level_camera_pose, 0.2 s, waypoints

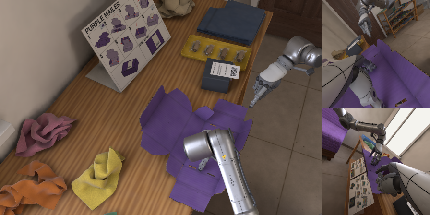R 377 993 865, -23 96 -14, -80 -27 -53, 0, tips 27 85 102, 31 118 131, 5 44 70, -10 41 63. L 164 1036 641, 0 100 4, -44 3 -90, 104, tips 9 11 132, 24 -112 135, 6 -113 135, -12 -113 132. Base. Camera 1832, -1 77 64, 100 1 0
R594748466477596486420473447000t500500500i500500500m500500500r500500500 L541759410500600504456503410104t500500500i500500500m500500500r500500500 B500500500

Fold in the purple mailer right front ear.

R601754457473595482421468447000t500500501i500501499m500500499 L541763410501600502456502410103t501495501m500498501 B499500500
